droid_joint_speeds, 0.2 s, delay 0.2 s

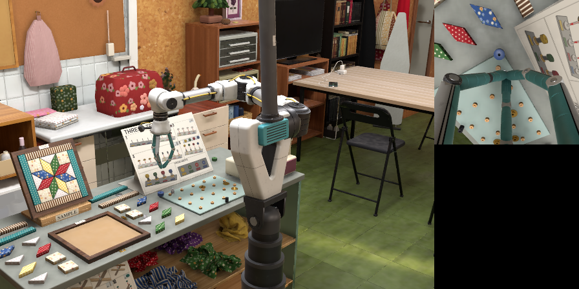R joints 101 26 -95 104 95 -86 137, 583 -24 900, 0 0 -100, 50 -86 0, 0, tips 0 -6 199, 4 3 200, -6 3 200. Torso joints 288. Base. Camera -1047 1357 1717, 65 -69 -32, -72 -69 1

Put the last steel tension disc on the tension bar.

[-0.41, -0.02, 0.62, 0.10, -0.31, -0.52, 0.07, 1.00, 0.000, 0.000, 0.000, 0.000, 0.000, 0.000, 0.000, 0.000, 0.000, -0.096, 0.000, 0.000, 0.00]
